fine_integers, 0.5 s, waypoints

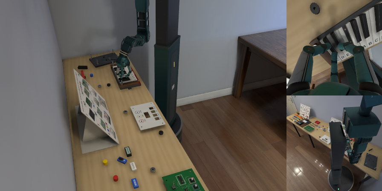R 91 288 72, 8 -8 -99, -27 -96 6, 23, tips 0 -20 152, 17 10 152, -17 10 152. Base. Camera -739 1554 954, 39 -72 -58, -89 -45 -3
9060,28783,7160,30375,-4156,1435,2309,0,-1974,15228,1718,992,15217,-1729,998,15213,0,0,0

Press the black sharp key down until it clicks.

9106,28753,5673,30378,-4113,1438,2314,0,-2039,15268,1716,1018,15214,-1835,1056,15277,-19,0,-4
